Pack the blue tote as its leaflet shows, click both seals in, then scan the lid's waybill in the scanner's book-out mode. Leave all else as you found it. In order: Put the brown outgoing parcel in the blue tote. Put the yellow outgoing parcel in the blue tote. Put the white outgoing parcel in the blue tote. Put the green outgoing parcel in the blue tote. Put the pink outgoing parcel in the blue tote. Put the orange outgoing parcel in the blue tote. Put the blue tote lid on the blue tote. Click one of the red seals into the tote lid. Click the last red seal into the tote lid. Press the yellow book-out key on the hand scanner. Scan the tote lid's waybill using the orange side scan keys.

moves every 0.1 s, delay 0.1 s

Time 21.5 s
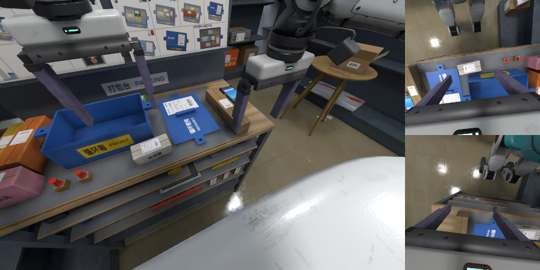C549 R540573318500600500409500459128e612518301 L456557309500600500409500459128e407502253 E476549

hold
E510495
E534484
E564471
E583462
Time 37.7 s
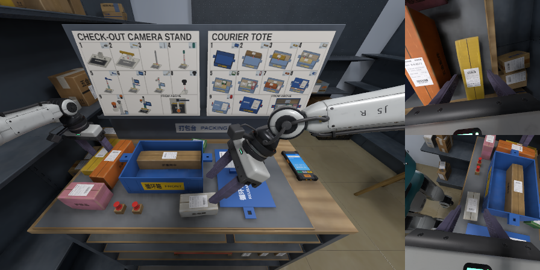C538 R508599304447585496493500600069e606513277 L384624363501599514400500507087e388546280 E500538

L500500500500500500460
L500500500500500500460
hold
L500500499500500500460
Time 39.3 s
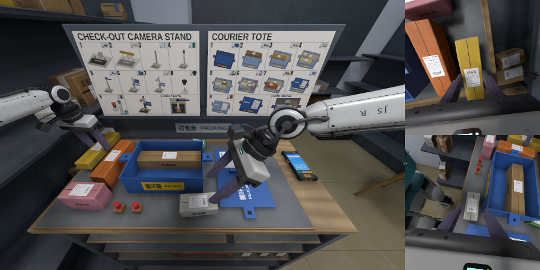C538 R508599304447585496493500600069e606513277 L387607362501599514401499514058e386537277 E500538

L522466491499512500500
L526477490499515500500
L528484488499518500500
L530489488499518500500
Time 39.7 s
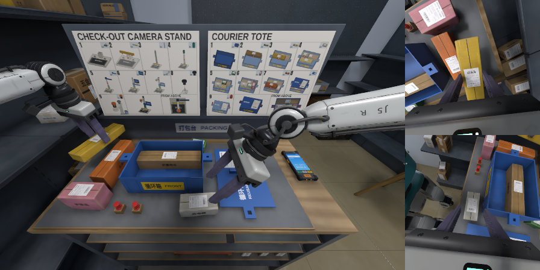C538 R508599304447585496493500600069e606513277 L398595357504599513407499536058e384533274 E500538

L531491487498518500500
L532493487498518500500e501494499
L532495488499518500500
L532498487499518500500
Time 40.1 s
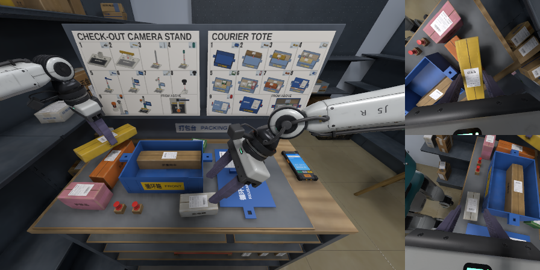C538 R508599304447585496493500600069e606513277 L412592351506599510420499560058e384531274 E500538

L531500487500518500500
L531500488500518499500
L532500488500519499500
L532501487500519499500e504498504
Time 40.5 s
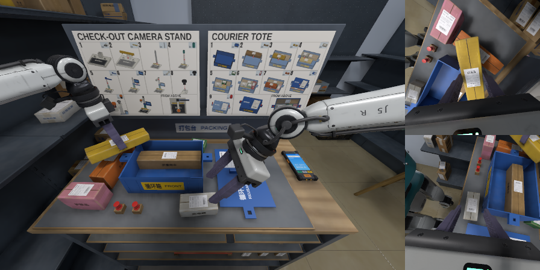C538 R508599304447585496493500600069e606513277 L426592346509599508441499580058e385532275 E500538

L532501487500518499500e505497505
L532500487500518499500e506498506
R500500500 L532500487500518499500
L532500487500518499500
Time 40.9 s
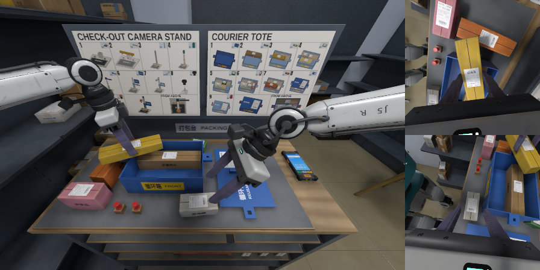C538 R508599304447585496493500600069e606513277 L441593340511599505465499594058e387531277 E500538

L532500487499518499500
L532500487499519499500
L530501487500518499500
L523506490500513499500
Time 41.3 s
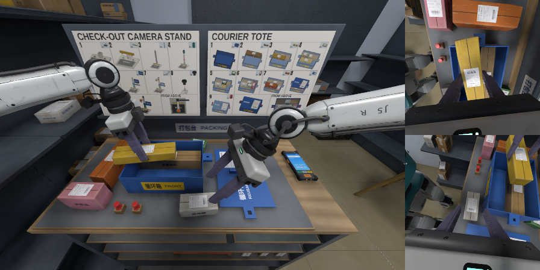C538 R508599304447585496493500600069e606513277 L455593334513599501493500600058e392531281 E500538

L515510494500508499500e505500504
L507507497500504499500e501501501
L502502499e500500500
hold
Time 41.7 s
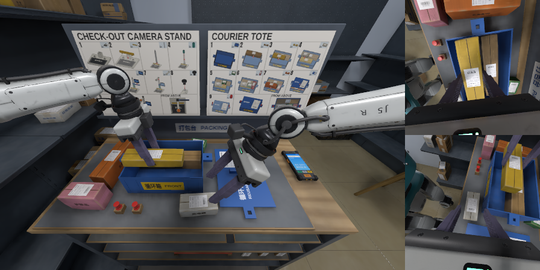C538 R508599304447585496493500600069e606513277 L459596332514599500501500600058e393532282 E500538

hold
L500509500
L500520500
L499528500
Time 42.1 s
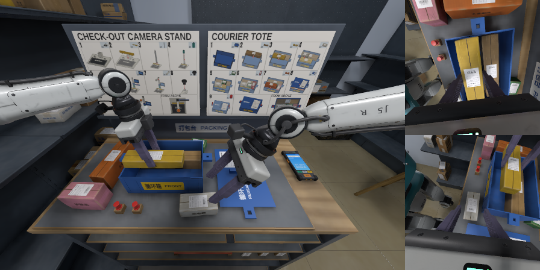C538 R508599304447585496493500600069e606513277 L459600332514599500501500600058e393533283 E500538

L499531500
L500533500
L500532500
L500530500e500510501
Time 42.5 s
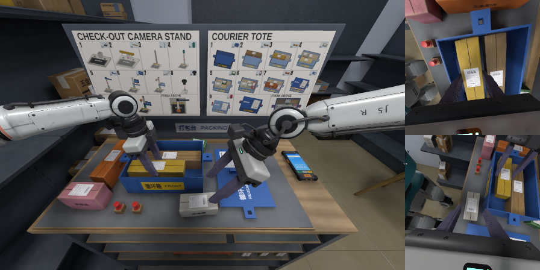C538 R508599304447585496493500600069e606513277 L459615332514599500501500600058e393540283 E500538

L500527502
L500516508
L500506513
L500501514
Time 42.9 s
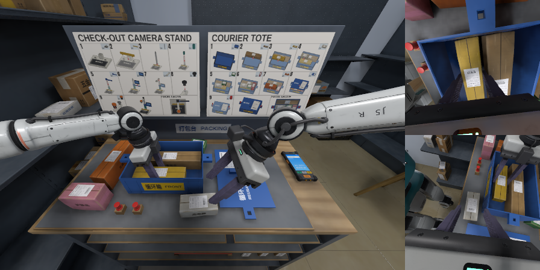C538 R508600304447585496493500600069e606513278 L459623335514599500501500600058e395544285 E500538

L500501512500500500510
L500501508500500500508
hold
hold
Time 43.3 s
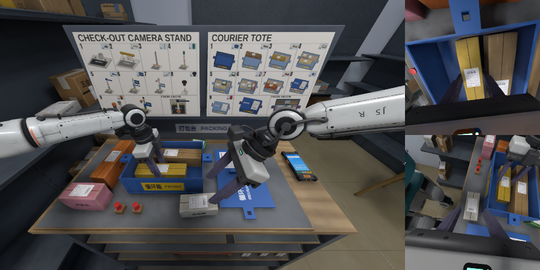C538 R508600304447585496493500600069e606513278 L459624339514599499501500600066e397545287 E500538

hold
hold
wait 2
L500489500
L500480499500500500460
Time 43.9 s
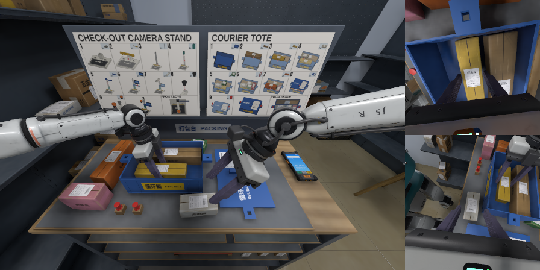C538 R508600304447585496493500600069e606513277 L459621339514599500501500600066e397544286 E500538

L500484492501500500460
L500495485500500500460
L500500482500500500460e493495494
Re499500499 L500500482500499500474
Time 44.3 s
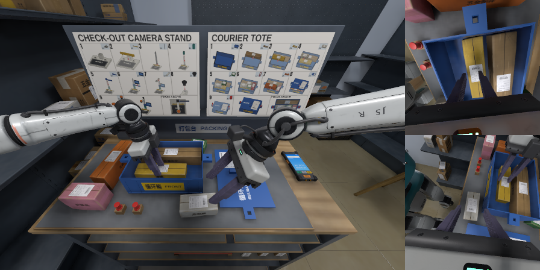C538 R508599304447585496493500600069e606513277 L459617333514599500501499600026e393540284 E500538

L501500483
L500500485499500500500
L500501490
L500500497
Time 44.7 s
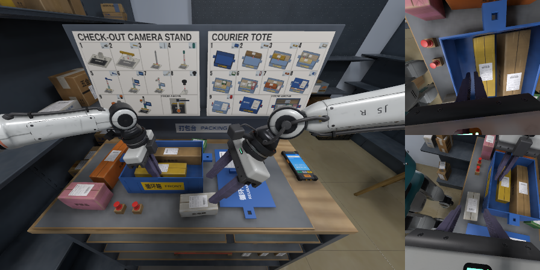C538 R508599304447585496493500600069e606512277 L459617327514599500500500600010e391540281 E500538

hold
L500500500500500500490
hold
L500502500
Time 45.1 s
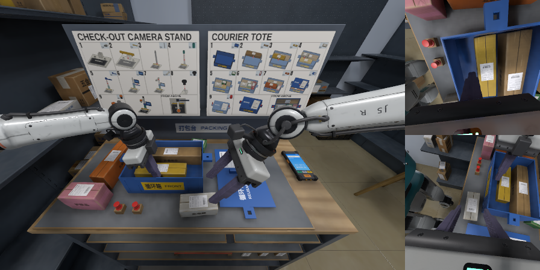C538 R508599304447585496493500600069e606512277 L459617327514599500500500600000e390540281 E500538

L500511500
L500520501
L500517506
L500508511
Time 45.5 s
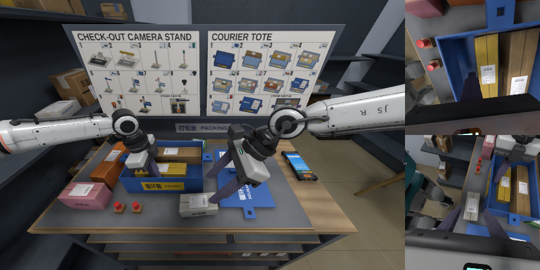C538 R508599304447585496493500600069e606512277 L459624328514599500500500600000e391543282 E500538

L500502514
L500501514
L500501509
L500500503
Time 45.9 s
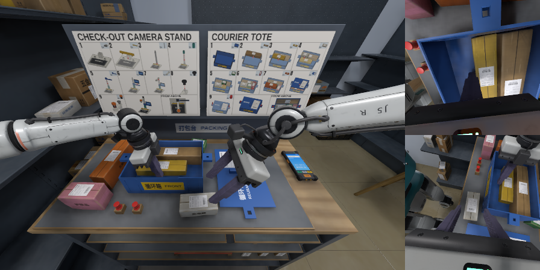C538 R508599304447585496493500600069e606512277 L459624333514599499500501600000e394543285 E500538

L500500501
L500500500
L500500499
hold
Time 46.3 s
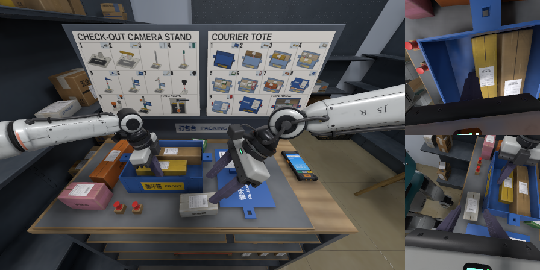C538 R508599304447585496493500600069e606512277 L459624333514599500500500600000e393543284 E500538

hold
hold
R506499501499503498460 L500486500
R514498501498507495460 L500472500
R520497500498511493460e505489489 L500466500
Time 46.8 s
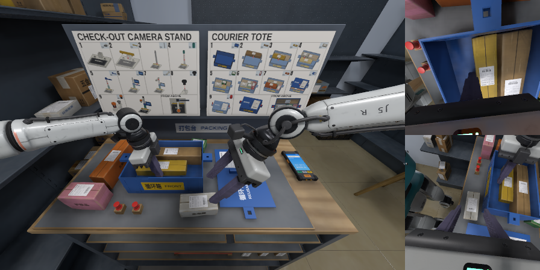C538 R510599304449586497496501600069e606510275 L459620332514599500500500600000e393541283 E500538

R525498500497513492500e508492487 L500465500
R528497501497514491460e509495488 L500463501
R528497501496514491460e509496489 L503464498499500501540
R527497501496514491471e508497490 L516474488499499502540
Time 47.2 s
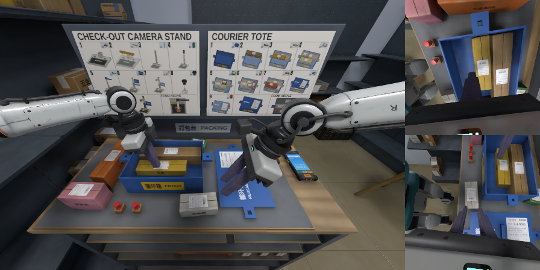C538 R521597304459591503517505598029e611508270 L459604333514599500500500600000e393534283 E500538

R528497500496514491500e507500491 L530486477500499503540
R528496500497514491500e508501492 L538494470500499504540
R528497500497514490500e507502494 L540498468499498504540
R528497501496514490500e506502495 L540500467499498504540
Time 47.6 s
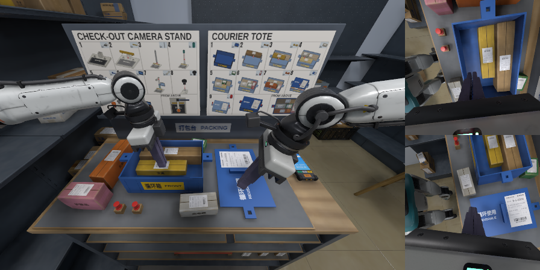C538 R533596305473596505538506592000e614508266 L472598322509600500498500600025e401530288 E500538

R527496501496514491500e506503496 L540500467499499504533
R528496500497514491500e506504496 L541500468499499503500
R528497499497514491500e505504497 L540503470500498503500
R527496499496514491500e502500497 L533513477500499503500
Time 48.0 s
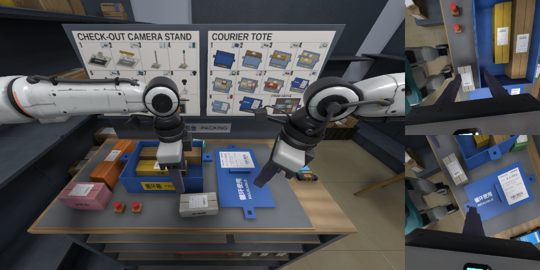C538 R546594305487599504558504581000e617510264 L490598308503600500496500600069e417525294 E500538

R525496499496513491500e500496498 L524524485500499502500
R519497500498510493500e500498499 L512530494
R512499500499507495500e501501500 L504529501
R506500499 L500518503
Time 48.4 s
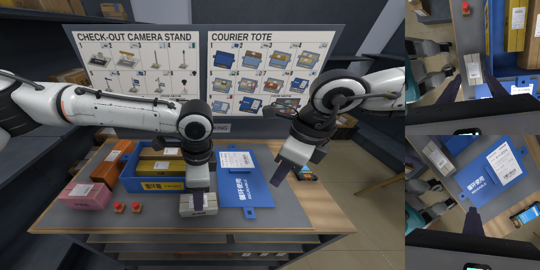C538 R555593304499600501572500569000e618510263 L499609302500600500494500600069e425530297 E500538

hold
L500500500
hold
hold
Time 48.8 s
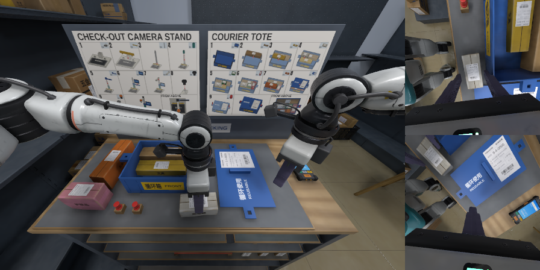C538 R556593304500600501573500568000e618510263 L499612303500600500494500600069e425531297 E500538

hold
L500506500
L500513500
L500515500
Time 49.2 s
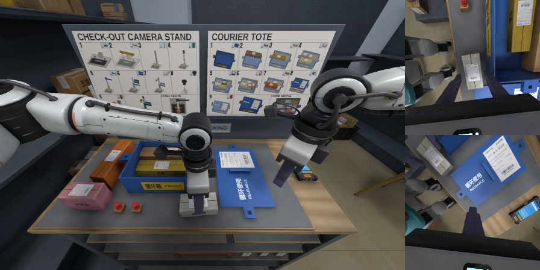C538 R556593304500600501573500568000e618510263 L499615303500600500494500600069e425533298 E500538

L500514501
L500514500
L500513500e503504501
L500508500
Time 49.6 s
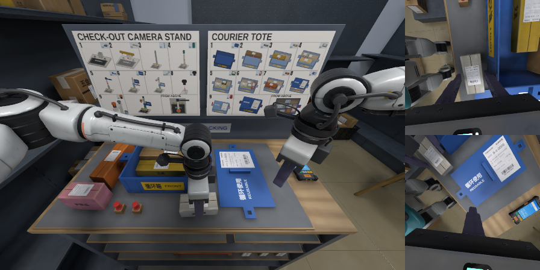C538 R556593304500600501573500568000e618510263 L499621303500600500494500600069e426535298 E500538

hold
hold
L500500500500499500460
L500500500500499500460
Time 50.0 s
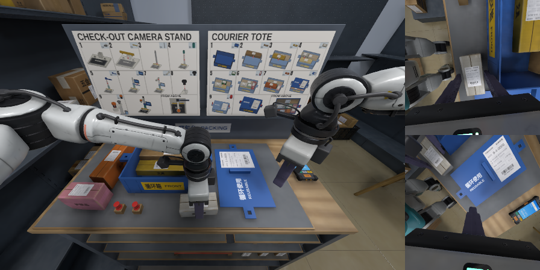C538 R556593304500600501573500568000e618510263 L499621303500600500494500600069e426535298 E500538

L500500500500500500460
hold
L500500500500500500460
L500500500500500500490
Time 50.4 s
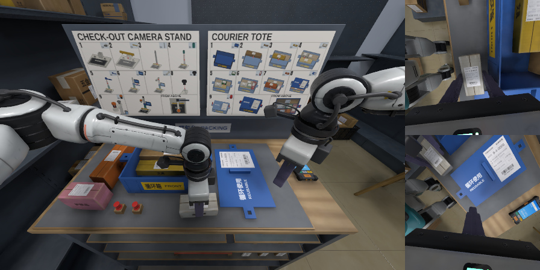C538 R556593304500600501573500568000e618510263 L499621303500600500493500600058e426536298 E500538

L500500500500500500490
L500500500500500500490
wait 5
L499485498
L498470496
L498459497
L498454498e496476494
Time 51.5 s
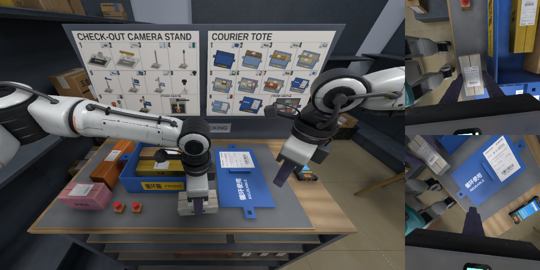C538 R556593304500600501573500568000e618510263 L498610302500600500493500600058e424530297 E500538

L494452502e493474492
L487456509500501501500e488479491
L475470518e480491491
L466485526499501500500e472499490
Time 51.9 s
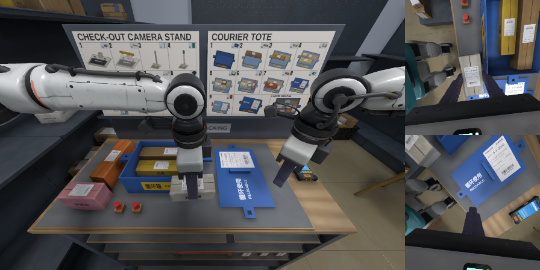C538 R556593304500600501573500568000e618510263 L492592306500600501495499600058e418522293 E500538

L462495530499502500500
L461498531
L461500531501501500500
L461499532501501500500
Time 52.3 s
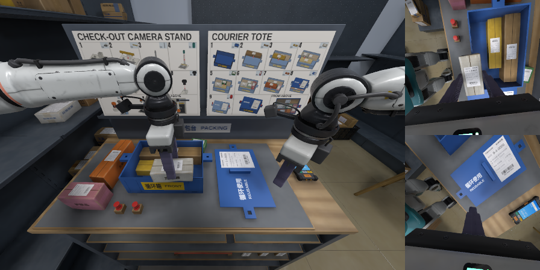C538 R556593304500600501573500568000e618510263 L475590319501600500497500600058e406525289 E500538

L461499532
L462500531500502501500e487503493
L462500532e490502494
R500500500 L463499531501501500500e492502495
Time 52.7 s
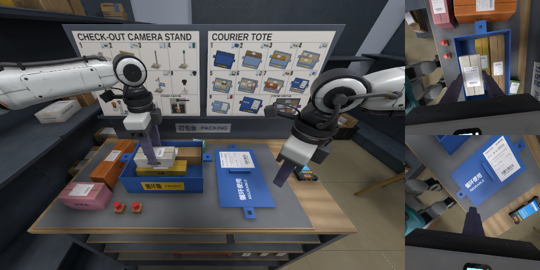C538 R556593304500600501573500568000e618510263 L458590334500600499499501600058e400527286 E500538

L470505524501501500500
L480509517
L490507509
hold
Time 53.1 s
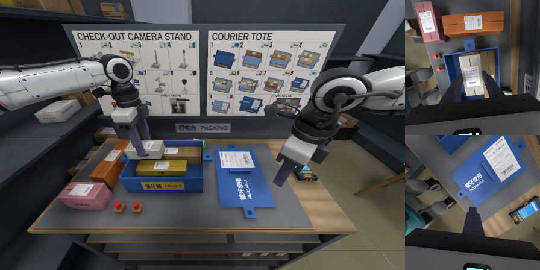C538 R556592304500600501573500568000e618510263 L448593341501600500500500600058e398529285 E500538

hold
hold
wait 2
L501500500
hold
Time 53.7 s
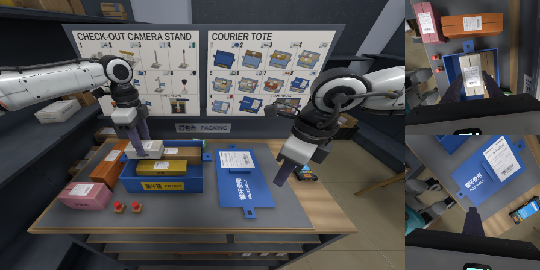C538 R556592304500600501573500568000e618510263 L448593341500600500500500600058e398529285 E500538

hold
hold
L500507499
L500515499
L500522499
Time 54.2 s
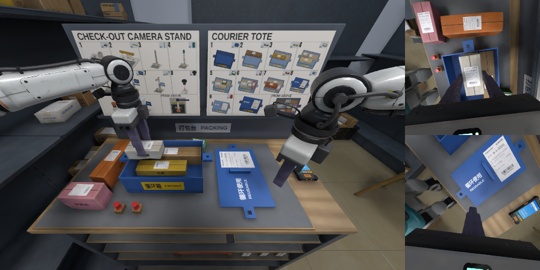C538 R556592304500600501573500568000e618510263 L448595341500600500500500600058e398530285 E500538

L500526500
L499528500
L500525500
L500518503
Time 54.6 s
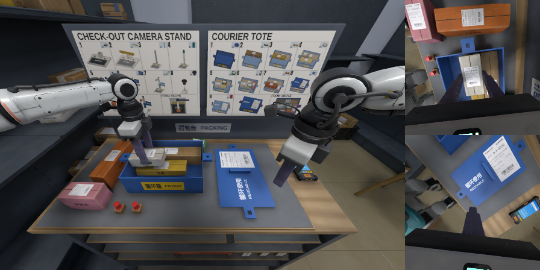C538 R556592304500600501573500568000e618510263 L448607341500600500500500600058e397536286 E500538

L500511505500500500510
L500505504500501500508
hold
hold
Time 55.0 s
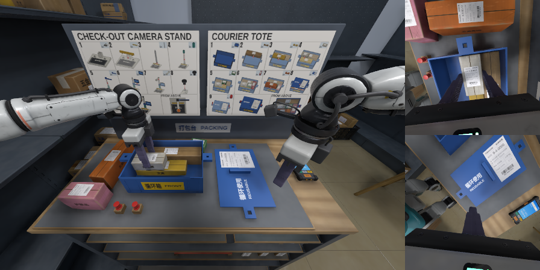C538 R556592304500600501573500568000e618510263 L448611343500600500501500600068e398537287 E500538

hold
hold
hold
hold
hold
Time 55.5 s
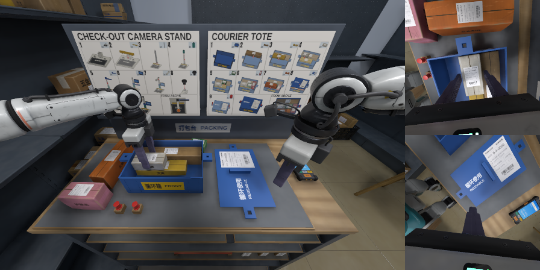C538 R556592304500600501573500568000e618510263 L448611343500600500501500600066e398537287 E500538

hold
hold
L502487501501501500500e501492500
L505476503502504500540e503485500
L510474506503510500540
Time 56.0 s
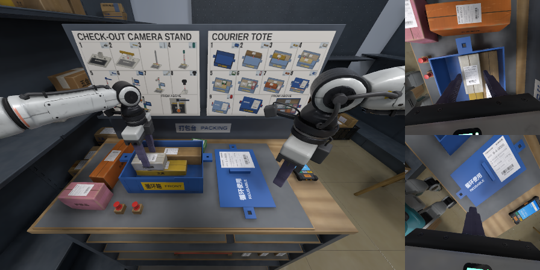C538 R556593304500600501573500568000e618510263 L449606343501600502504498600066e398534287 E500538

L514479510504515500540
L515486512505517500531
L515494511505517500500
L515497511506517500500
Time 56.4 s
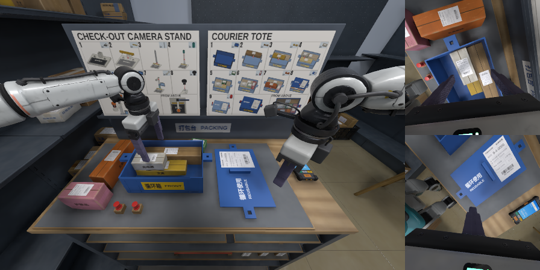C538 R556592304500600501573500568000e618510263 L456599348502600508528492596110e402532289 E500538

L516498511506517501500
L516498511506517501500
L516498512506517501500
L516498512506517502500
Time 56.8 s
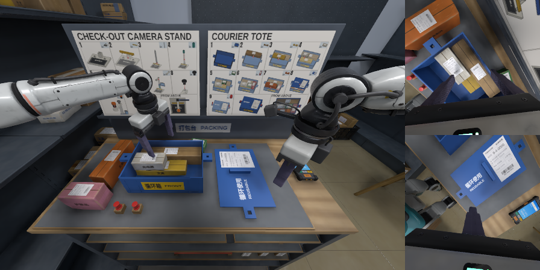C538 R556592304500600501573500568000e618510263 L463598353504599516552484584110e405532291 E500538

L515497512506517502500e509496504
L516497512506517502500
L516497511507516502500
L516498511507516503500
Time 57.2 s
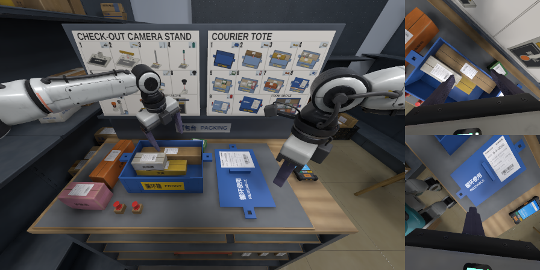C538 R556592304500600501573500568000e618510263 L470597358505597525573479566110e409531292 E500538

L515498512506516504500
L516497512506516504500
L516497512507516504500
L515498512507516504500
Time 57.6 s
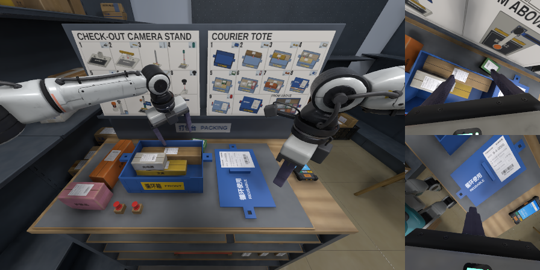C538 R556592304500600501573500568000e618510263 L477596363507594532588479543110e414532294 E500538

L515498511507516504500
L516498512507516504500
L516499512507516505500
L516501512507516506500e511498503
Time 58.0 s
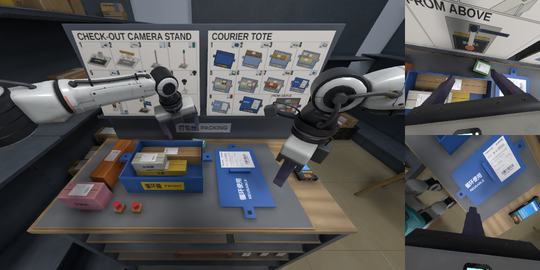C538 R556592304500600501573500568000e618510263 L484595369509591540597483518110e418532296 E500538

L516504512507515506500
L516508513507515506500
L515514512507515506500
L514517511507515507500
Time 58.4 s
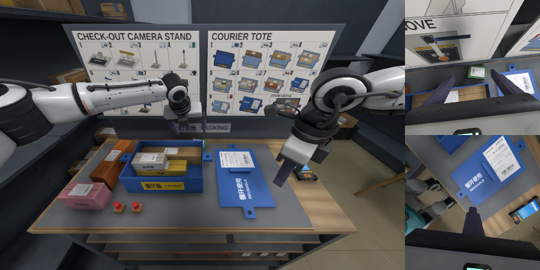C538 R556592304500600501573500568000e618510263 L491599374511588547599492493110e424534298 E500538

L512519510507514507500
L510523507505509504500
L506525505502504501500
L503516503501502500500
